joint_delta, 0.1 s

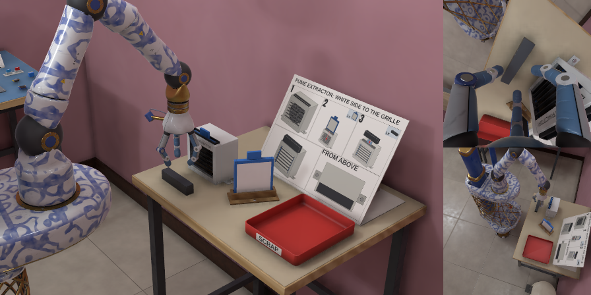R joints -12 23 -9 119 3 41 -7, 444 19 870, -4 -3 -100, 99 13 -4, 55, tips 0 -35 147, 31 18 147, -31 18 146. Torso joints 495. Base. Camera -270 -1384 1736, 46 75 -47, 85 -52 0

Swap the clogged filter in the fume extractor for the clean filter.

R499441496478491578504483t500507500i494496500m506496500
